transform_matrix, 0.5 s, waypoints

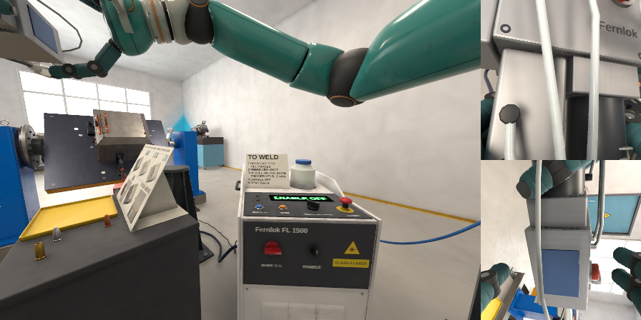R 530 154 1108, 7 97 -23, -2 23 97, 101, tips 0 -59 146, 12 58 146, -12 58 147. L 448 196 1079, 53 -22 -82, 9 -95 31, 71, tips 0 51 144, 12 -39 146, -12 -36 145. Base. Head -20 8. Camera 181 -31 948, 93 -34 -14, -34 -94 0
right matrix: -0.998 -0.022 0.065 0.530 0.058 0.229 0.972 0.154 -0.036 0.973 -0.227 1.108; gripper: 0.101; thumb: 0.000 -0.059 0.146; index: 0.012 0.058 0.146; middle: -0.012 0.058 0.147
left matrix: 0.845 0.091 0.527 0.448 0.238 -0.947 -0.218 0.196 0.479 0.309 -0.821 1.079; gripper: 0.071; thumb: 0.000 0.051 0.144; index: 0.012 -0.039 0.146; middle: -0.012 -0.036 0.145
base: 0.000 0.000 0.000
head: -0.350 0.140

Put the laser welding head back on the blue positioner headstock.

right matrix: -0.997 -0.023 0.067 0.529 0.060 0.229 0.972 0.171 -0.038 0.973 -0.227 1.104; thumb: 0.000 -0.059 0.145; middle: -0.012 0.057 0.147
left matrix: 0.846 0.096 0.525 0.445 0.236 -0.950 -0.206 0.196 0.479 0.298 -0.826 1.086; gripper: 0.056; thumb: 0.000 0.023 0.142; index: 0.012 -0.016 0.142; middle: -0.012 -0.015 0.142
